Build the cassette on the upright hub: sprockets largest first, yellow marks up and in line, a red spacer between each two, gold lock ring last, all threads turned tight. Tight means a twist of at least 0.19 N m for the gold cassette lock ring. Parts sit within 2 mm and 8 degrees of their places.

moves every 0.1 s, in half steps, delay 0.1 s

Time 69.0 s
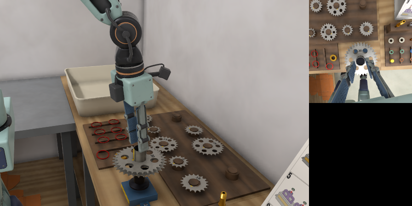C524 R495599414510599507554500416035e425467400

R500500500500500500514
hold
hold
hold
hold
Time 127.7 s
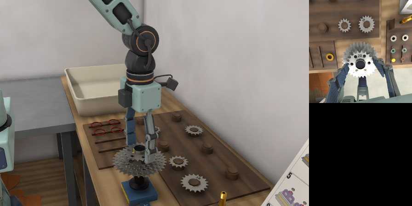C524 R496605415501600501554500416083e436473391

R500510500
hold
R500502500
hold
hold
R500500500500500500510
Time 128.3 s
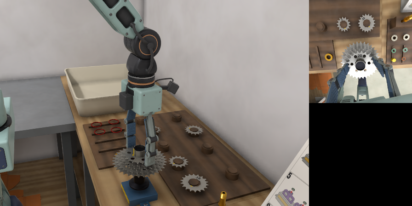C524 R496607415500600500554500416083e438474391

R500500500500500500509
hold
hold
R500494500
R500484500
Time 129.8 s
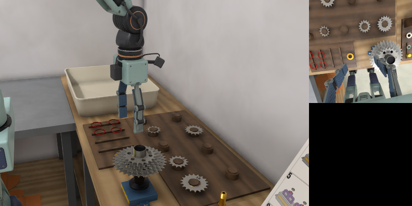C524 R487599444500600499548499413092e434471404

R474538586502506500500
R474538586502506500500
R474540586502506500500
R474544586502506499500
R475546584500506498500
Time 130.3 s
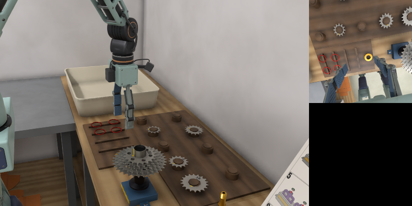C524 R479610468499600500543500410092e446477416

R473546584500504500500
R475548582502504500500
R476554580502506499500
R481550567502506499500e518540560
R487538544e515530539
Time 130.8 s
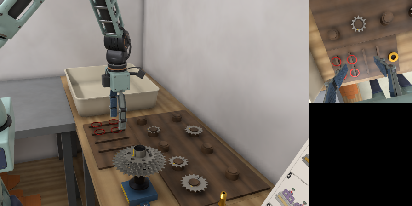C524 R472624491500600499538500408092e454487436

R493524519e507516522
R498510508e502506509
hold
hold
R500500498500502500500
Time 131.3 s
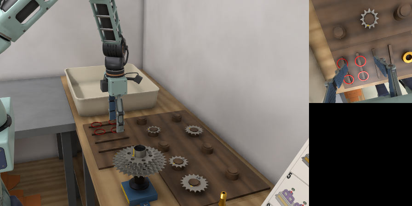C524 R470630497500600500537500407092e456492443

hold
R500500500500500500500
R500502500500500500460
R500506500500500500460
R500508500500500500460
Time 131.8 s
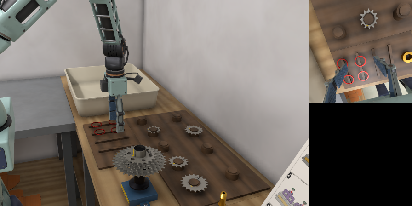C524 R470630497500600500536500407091e456492443

R500510500500500500466
R500512500
R500516500
R500514500
hold
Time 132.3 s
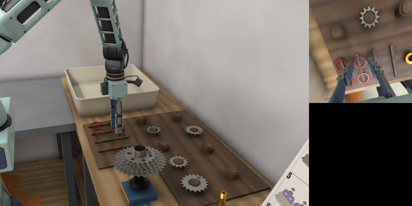C524 R470634497500600500536500407049e457494444

hold
hold
R500500500500500500486
hold
hold
hold
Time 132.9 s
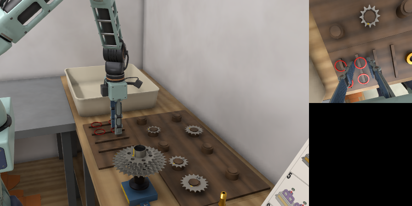C524 R470634497500600500536500407041e457494445

hold
R500500500500500500492
R500494500
R500484498
R504468483500500498500
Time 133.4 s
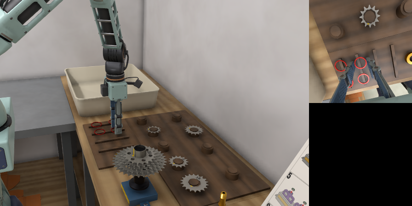C524 R470634497500600500536500407041e457494444

R513452456
R519442433500500498500
R523442417500500498500
R526444412501500496500e467452417
R527446408
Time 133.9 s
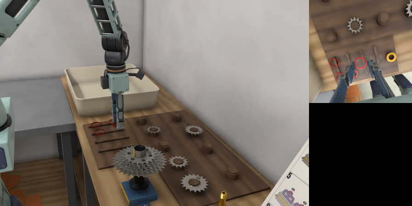C524 R474621484502600501536500407041e451483431

R525450407500500498500
R525452409500500498500
R526452405499500498500
R529454402499500498500
R528458404500500498500
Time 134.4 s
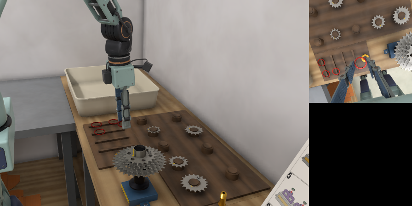C524 R481608460505600503536501407041e437472411

R529460402501500496500
R528466404e454486468
R529470400499500498500e462490470
R529480400501500496500e475494475
R528496406501500496500e492500473
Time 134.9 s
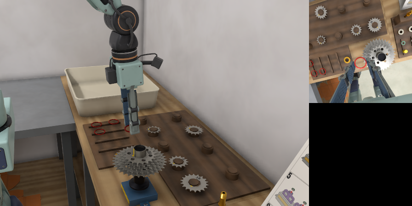C524 R489597433508600504536501407041e424467401

R523514427
R513526458499500498500
R504522484
hold
hold
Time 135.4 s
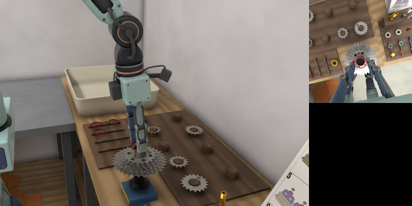C524 R495599415511599505537501407041e425468395

hold
hold
R502506500
R502510500
hold
R501502502
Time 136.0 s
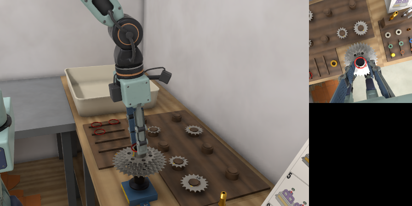C524 R495600414511599505537500407041e426469395

R503500503
R504502501
R502504500500500502500
R502506500499500506500
R502510500495500511500
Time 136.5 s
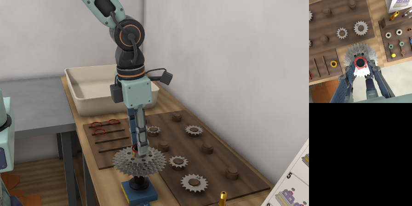C524 R495601415510599505537500407041e428469394

R502514500495500513500
R502516500495500511500
R500516500496500507500
R500510500
R500504500
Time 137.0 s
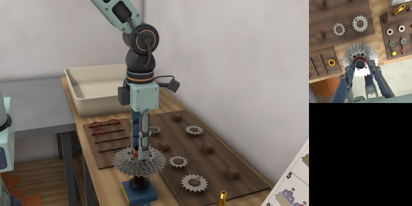C524 R496605415500600500537500407041e436473393

hold
hold
R500500500500500500540
R500498500500500500540
R500498500500500500540
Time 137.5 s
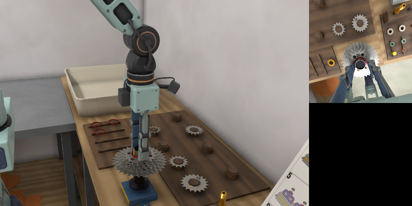C524 R496605415500600500537500407041e436473393

R500500500500500500536
hold
hold
R500498500
R500488500
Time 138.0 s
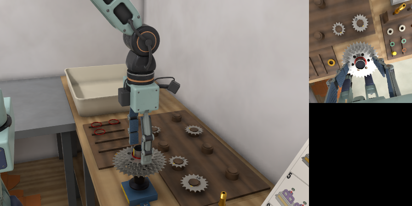C524 R496605415500600500537500407086e436473393

R504476501
R520462503500496500500
R540460506500490502500
R568482507500484502500
R590512510500480500500
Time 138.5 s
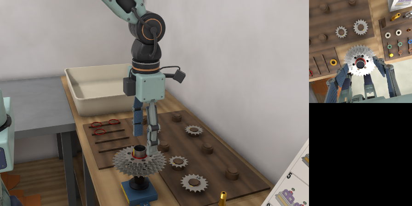C524 R499598415501600500539500408086e435472394

R598536510500478500500e589560475
R592550511500478500500
R582564510500478498500
R572572510501478496500
R558584506501478496500
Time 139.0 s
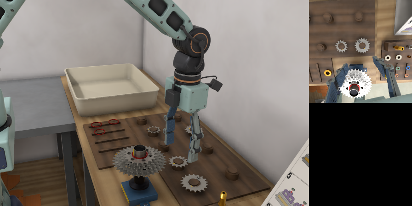C524 R522606418499600500556501417086e458489389

R543590503499480498500
R522572503499484498500
R510548502501488496500
R502524500
R500508500
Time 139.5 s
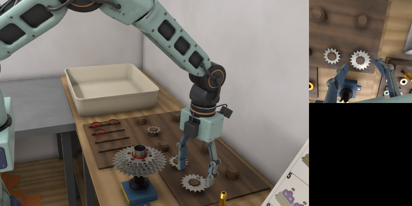C524 R534627419499600500570501429086e471504389

hold
hold
R500510502
R500518502
R501520502
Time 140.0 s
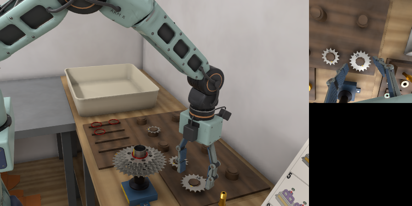C524 R534629420500600500571500429086e471504389

R502516500
R500508500
hold
hold
R500500500500500500484
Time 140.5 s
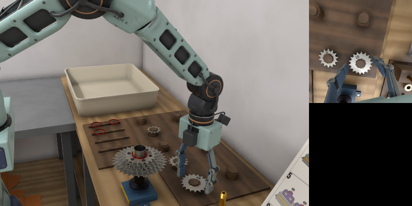C524 R534632420500600500571500429086e472506390

hold
hold
hold
hold
R500500500500500500493
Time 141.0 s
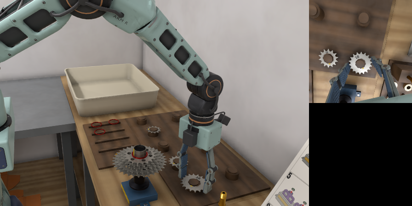C524 R534632420500600500571500429075e472506390

R500494500500500500504
R500486500
R496466499500506500500e485482492
R494440499500514498500
R486420499503520497500
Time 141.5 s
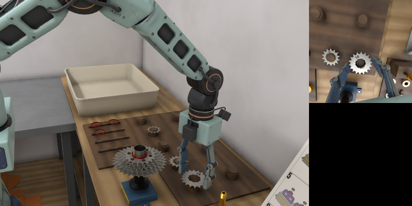C524 R534627420501600500568500427075e471504389

R474414498503524497500
R460416494503526497500
R448422493505526497500
R438432493505526497500
R428442492502526499500
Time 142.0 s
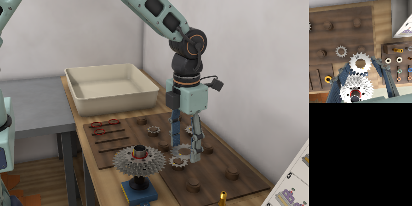C524 R524604418506600503549500413075e454486389

R421454493500526498500
R414466489501526496500
R412486488503524497500e417458520
R416508489502524499500e435470519
R436522490500520498500
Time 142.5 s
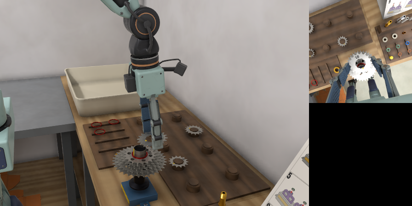C524 R503595416511599503529499404075e430470395

R466526496500512498500
R488520499500506500500
hold
R500502500
hold
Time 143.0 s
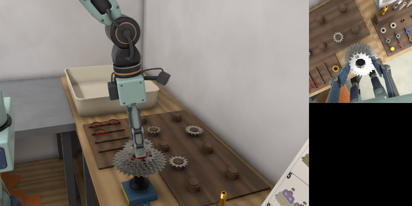C524 R494600415513599502518500402075e425468398

hold
R502504500
R504508501
R506506500
hold
R504500501
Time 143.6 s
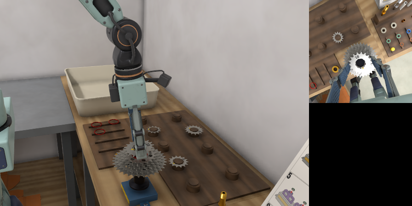C524 R495601415513599502518500402075e427468397

R506502501500502500500
R506504501501502504500
R506506501500500508500
R504510501498500510500
R502514499497500512500
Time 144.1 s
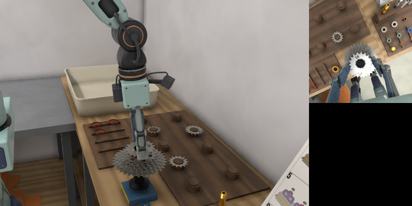C524 R496602415508600502518500402075e430470396

R500514500498500510500
R500514500499500506500
R500508500500500502500
hold
hold
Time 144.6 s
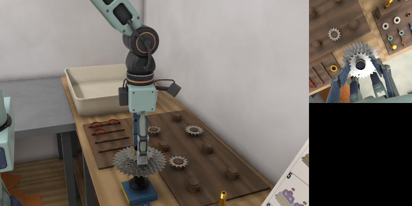C524 R496606415501600500517500402075e437473394

hold
R500500500500500500510
R500500500500500500509
hold
hold
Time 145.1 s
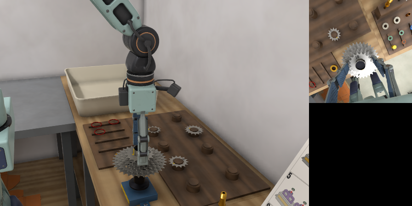C524 R496605415501600500517500402084e436473394

R500494500
R500484500
R497466505500496502500
R490444516500492502500
R480448538500486500500
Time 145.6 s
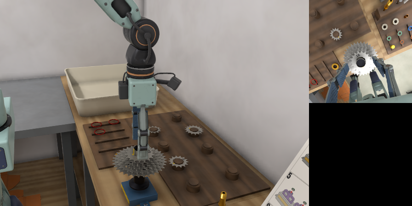C524 R495600416500600500520500402084e434471395

R465474565500480500500
R456500584500476502500
R455516590500474502500e504500517
R455526588502474500500
R459530582502476500500
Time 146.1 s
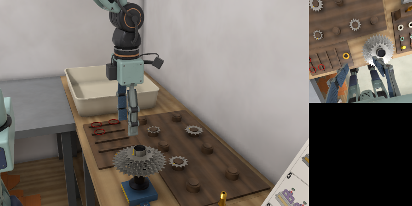C524 R485597436501600499539499408084e427468402

R458534584502474500500
R458536584502474500500
R459538582502476500500
R457540582500476500500
R459542580500476500500
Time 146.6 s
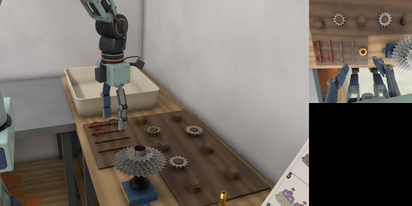C524 R474606456500600500558500419084e436471410

R459544580502474500500
R461544579502476500500e547532551
R460546577502476500500
R460550577502476500500
R462552577502474500500
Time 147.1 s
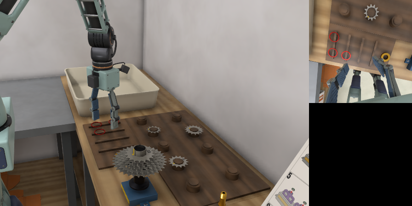C524 R463618478500600500576500435084e448479425

R470548561500478500500
R480538538502486500500
R489524520502492499500
R496510507
hold
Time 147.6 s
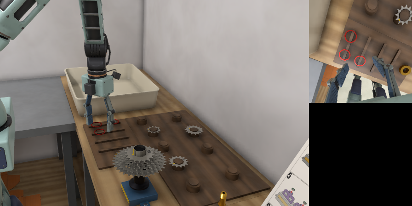C524 R456630492500600500586500449084e454488440

hold
hold
R500504500500498500465
R500508500
R500510502
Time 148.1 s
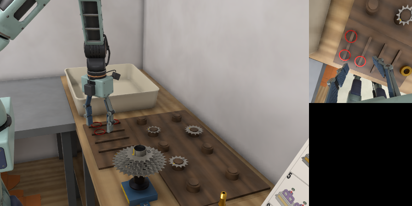C524 R456631493500600500586500449081e454489441

R500510502
R500514500
R500516500
R500510500
hold
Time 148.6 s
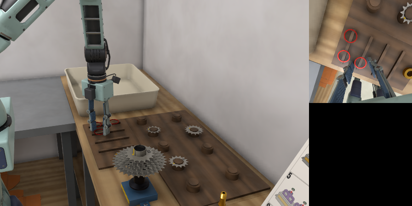C524 R455634493500600500586500449049e455491443

hold
R500500500500500500486
hold
hold
hold
R500498500
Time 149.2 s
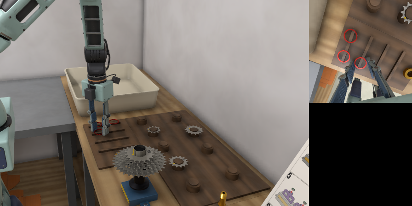C524 R455634493500600500586500449041e455491443

R500488498500500500492
R504476493500502500500
R516460471502508500500
R528446445502512499500
R535440426502512499500e477454412
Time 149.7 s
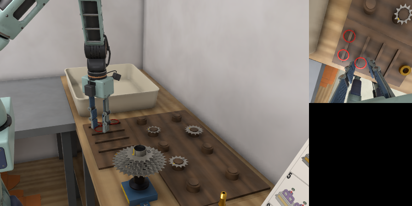C524 R457629490501600501585500447041e453487438

R539444419502514499500
R542446414502516499500
R543446412502516499500
R543450410500514500500
R546452408500514500500
